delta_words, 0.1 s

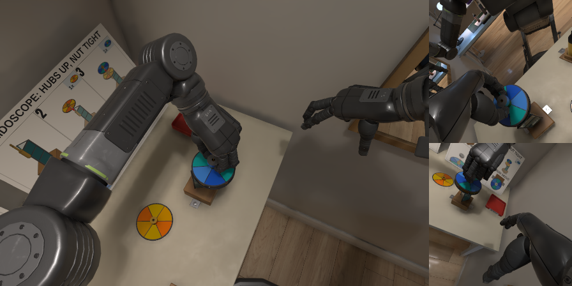R 235 446 265, 0 100 0, -83 0 56, 96, tips 15 -12 123, 23 106 124, 6 106 125, -10 41 66, -22 39 60. L -6 487 234, -1 100 0, -78 -1 63, 19, tips 15 -30 124, 24 -64 125, 6 -63 125, -10 -41 64, -21 -39 58. Base. Camera 691, -1 87 49, 100 1 0

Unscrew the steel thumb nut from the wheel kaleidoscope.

R right 0t500500500m500500500r500500500l500500500 L left 1 up 1 ccw 27 tipright 1 close 16t502487496i499507498m499505498r500500497l501500498 B500500500
